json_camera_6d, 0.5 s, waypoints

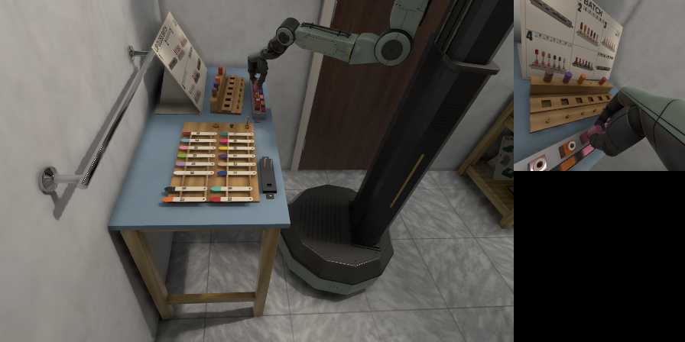R 1 -374 1184, -6 72 69, -64 -56 53, 5, tips 20 39 149, 22 73 150, 8 54 76, -13 51 67. Base. Camera 1415, 6 -72 -69
{"arm": {"position": [0.001, -0.374, 1.184], "rotation": [-0.768, 0.406, -0.495, -0.637, -0.563, 0.527], "gripper": 0.005, "thumb": [0.020, 0.039, 0.149], "index": [0.022, 0.073, 0.150], "middle": [0.008, 0.054, 0.076], "ring": [-0.013, 0.051, 0.067]}, "base": [0.000, 0.000, 0.000]}

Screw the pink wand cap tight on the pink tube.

{"arm": {"position": [0.000, -0.373, 1.184], "rotation": [-0.987, 0.052, -0.150, -0.143, -0.696, 0.703], "gripper": 0.000, "thumb": [0.021, 0.052, 0.145], "index": [0.023, 0.063, 0.147], "middle": [0.008, 0.053, 0.076], "ring": [-0.013, 0.051, 0.067]}, "base": [0.000, 0.000, 0.000]}
